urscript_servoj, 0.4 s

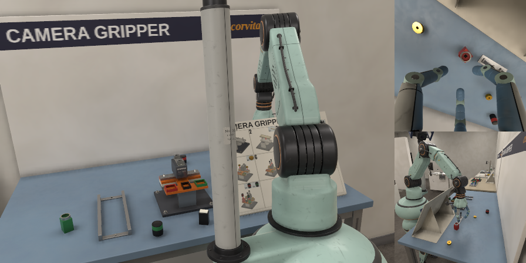R joints 19 36 88 2 50 -109, 522 -183 110, 0 -1 -100, 1 100 -1, 54, tips 0 -35 147, 30 17 147, -30 18 147. Torso joints 301. Base. Camera -625 420 574, 92 -26 -30, -29 -96 -4
servoj([0.3283, 0.6310, 1.5327, 0.0280, 0.8766, -1.9102])
rq_move(158)
set_thumb([0.000, -0.035, 0.147])
set_index([0.030, 0.017, 0.147])
set_middle([-0.030, 0.018, 0.147])
set_torso([0.301])
set_base([0.000, 0.000, 0.0000])

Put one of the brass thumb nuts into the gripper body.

servoj([0.4781, 0.7361, 1.4368, 0.0476, 0.8719, -2.0719])
rq_move(157)
